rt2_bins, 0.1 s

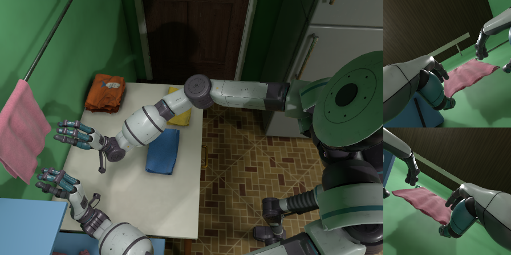R 1009 -80 1127, 86 15 48, -50 11 86, 62, tips 21 17 153, 30 99 155, 6 99 155. L 1005 98 1122, 87 -16 47, 49 10 -87, 61, tips 21 -17 153, 30 -99 155, 6 -99 154. Base. Camera 519 466 1963, 3 -59 -81, -100 -7 1

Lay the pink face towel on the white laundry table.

0 134 128 130 128 127 129 122 128 128 128 128 128 128 128 128 128 134 128 130 128 128 128 124 128 128 128 128 128 128 128 128 128 128 128 128
